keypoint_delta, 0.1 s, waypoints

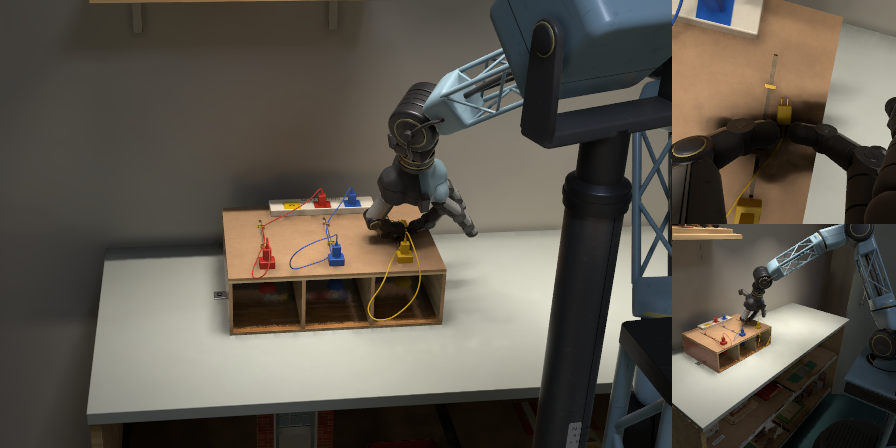R 145 868 1682, -1 92 39, 96 -10 26, 7, tips 0 -16 158, 30 110 168, 0 14 160, -30 110 168. Base. Camera 985, 1 45 89, 100 -2 0

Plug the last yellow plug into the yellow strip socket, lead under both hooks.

R490498498507500500494501496t500502499i500498501m500497498r500499501 B501500500
